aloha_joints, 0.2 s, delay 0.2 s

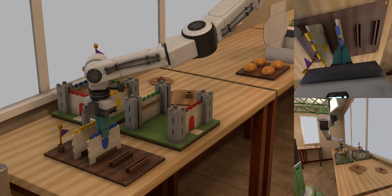R joints -91 69 91 52 -73 -79 -53, 621 517 97, -5 0 -100, -100 1 5, 5. Torso joints 560. Base. Camera -371 1609 771, 56 -75 -35, -81 -59 -2
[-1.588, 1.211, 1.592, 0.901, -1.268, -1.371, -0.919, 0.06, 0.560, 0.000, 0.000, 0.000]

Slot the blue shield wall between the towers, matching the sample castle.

[-1.636, 1.277, 1.610, 1.032, -1.311, -1.427, -0.931, 0.00, 0.560, 0.000, 0.000, 0.000]
